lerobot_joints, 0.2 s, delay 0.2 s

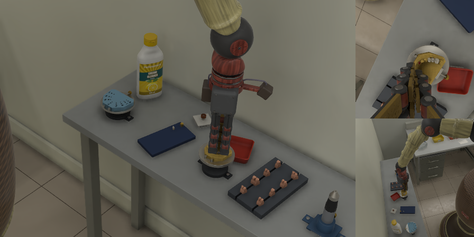R joints 55 43 37 73 1 26 -156, 383 -497 93, 1 0 -100, 98 18 1, 0. Torso joints 271. Camera -582 -682 947, 75 22 -63, 32 -95 5
{"j1.pos": 54.8, "j2.pos": 42.9, "j3.pos": 37.4, "j4.pos": 72.9, "j5.pos": 0.6, "j6.pos": 26.1, "j7.pos": -155.6, "grip.pos": 0, "t1.pos": 270.8}

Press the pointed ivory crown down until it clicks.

{"j1.pos": 54.8, "j2.pos": 44.8, "j3.pos": 37.3, "j4.pos": 71.5, "j5.pos": 0.5, "j6.pos": 25.8, "j7.pos": -155.6, "grip.pos": 0, "t1.pos": 270.7}
